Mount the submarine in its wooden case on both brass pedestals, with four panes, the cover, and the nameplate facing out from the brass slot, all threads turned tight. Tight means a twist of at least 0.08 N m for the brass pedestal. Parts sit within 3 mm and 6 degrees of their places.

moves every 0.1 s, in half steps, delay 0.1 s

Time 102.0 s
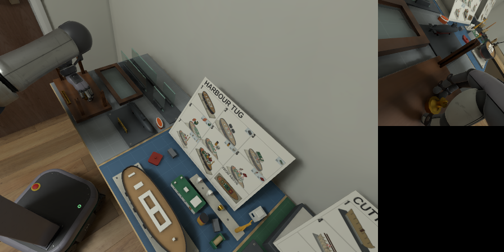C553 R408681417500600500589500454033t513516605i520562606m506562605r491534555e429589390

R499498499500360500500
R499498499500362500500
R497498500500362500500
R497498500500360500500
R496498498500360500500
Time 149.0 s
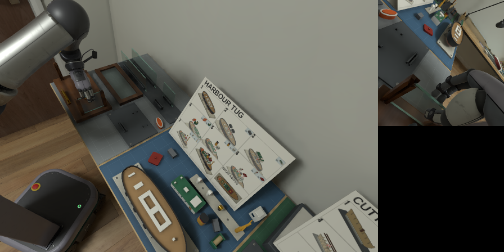C553 R420663400502600497548497413017t512524605i520554605m505554605r492534554e436570376

R499466499r500500501
R514446501500492500500
R541436500500476500500
R576444501500456500500
R606464501500440500500
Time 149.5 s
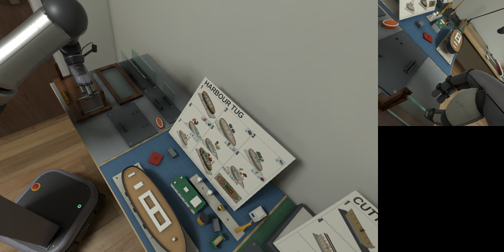C553 R426654400502600498558497419017t512524605i520554605m505555605r492534555e438564369

R623484501500430500500
R630494503500426497500
R633498503500424497500
R633498503500424497500
R632500502500424497500
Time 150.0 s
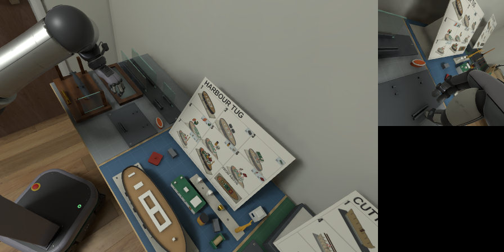C553 R454652401502600499591498459017t512524605i520554605m505555605r492534555e447564352

R632500502500424497500
R633500503500424497500
R633498503500422497500
R633498503500422497500
R633500503501424499500e518542427
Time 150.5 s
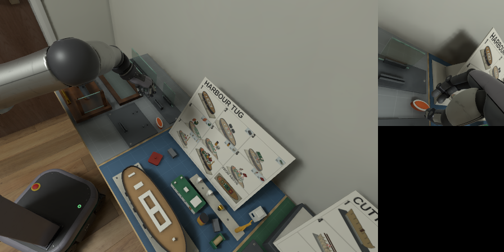C553 R482652401503600500599497514017t512524605i520554605m505555605r492534555e453570333

R623500501501430499500e514540450
R605498502501442499500e511534471
R575496502502458496500
R542496502
hold
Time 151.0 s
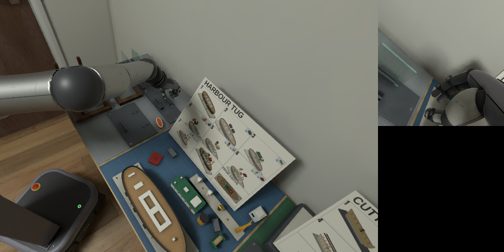C553 R502652402503600502586497550017t512524605i520554605m505555605r492534555e455576326

hold
hold
R497498500500500500500
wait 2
B500500501
B499501511
B496501528
B494502542
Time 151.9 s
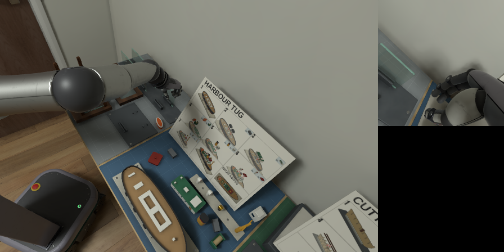C553 R501652405503600502585496553017t512524605i520554605m505555605r492534555e454576329

B494502543
B496502532
hold
hold
hold
